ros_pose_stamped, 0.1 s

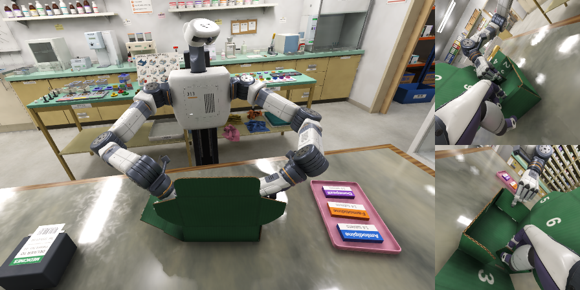R 629 -71 41, 7 1 -100, 22 97 3, 0, tips 18 43 123, 16 55 125, 7 45 63, -10 43 56, -21 42 50. L 627 133 55, 20 -25 -95, 19 96 -22, 20, tips 16 -24 124, 15 -75 125, 6 -44 70, -10 -41 63, -21 -39 56. Base. Camera 1041 -15 569, -84 7 -53, 12 99 -5
right_pose: {position: {x: 0.6292, y: -0.0712, z: 0.0415}, orientation: {x: 0.111, y: 0.993, z: 0.011, w: 0.035}}
right_gripper: {position: 0.0000}
right_thumb: {thumb_x: 0.0176, thumb_y: 0.0427, thumb_z: 0.1233}
right_index: {index_x: 0.0163, index_y: 0.0546, index_z: 0.1247}
right_middle: {middle_x: 0.0068, middle_y: 0.0454, middle_z: 0.0627}
right_ring: {ring_x: -0.0099, ring_y: 0.0431, ring_z: 0.0563}
right_little: {little_x: -0.0213, little_y: 0.0418, little_z: 0.0500}
left_pose: {position: {x: 0.6274, y: 0.1332, z: 0.0546}, orientation: {x: 0.082, y: 0.983, z: -0.120, w: 0.112}}
left_gripper: {position: 0.0205}
left_thumb: {thumb_x: 0.0157, thumb_y: -0.0238, thumb_z: 0.1236}
left_index: {index_x: 0.0149, index_y: -0.0750, index_z: 0.1249}
left_middle: {middle_x: 0.0064, middle_y: -0.0436, middle_z: 0.0696}
left_ring: {ring_x: -0.0096, ring_y: -0.0410, ring_z: 0.0625}
left_little: {little_x: -0.0212, little_y: -0.0394, little_z: 0.0564}
base: {forward: 0.0000, left: 0.0000, turn_left: 0.000}

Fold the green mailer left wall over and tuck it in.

right_pose: {position: {x: 0.6308, y: -0.0732, z: 0.0214}, orientation: {x: 0.111, y: 0.994, z: 0.002, w: 0.018}}
right_thumb: {thumb_x: 0.0178, thumb_y: 0.0626, thumb_z: 0.1144}
right_index: {index_x: 0.0205, index_y: 0.0351, index_z: 0.1160}
right_middle: {middle_x: 0.0068, middle_y: 0.0446, middle_z: 0.0634}
right_ring: {ring_x: -0.0102, ring_y: 0.0424, ring_z: 0.0559}
right_little: {little_x: -0.0215, little_y: 0.0418, little_z: 0.0511}
left_pose: {position: {x: 0.6308, y: 0.1323, z: 0.0509}, orientation: {x: 0.085, y: 0.978, z: -0.157, w: 0.109}}
left_gripper: {position: 0.0139}
left_thumb: {thumb_x: 0.0157, thumb_y: -0.0278, thumb_z: 0.1226}
left_index: {index_x: 0.0159, index_y: -0.0670, index_z: 0.1239}
left_middle: {middle_x: 0.0064, middle_y: -0.0436, middle_z: 0.0694}
left_ring: {ring_x: -0.0096, ring_y: -0.0410, ring_z: 0.0615}
left_little: {little_x: -0.0210, little_y: -0.0393, little_z: 0.0563}
base: {forward: 0.0000, left: -0.0001, turn_left: 0.000}
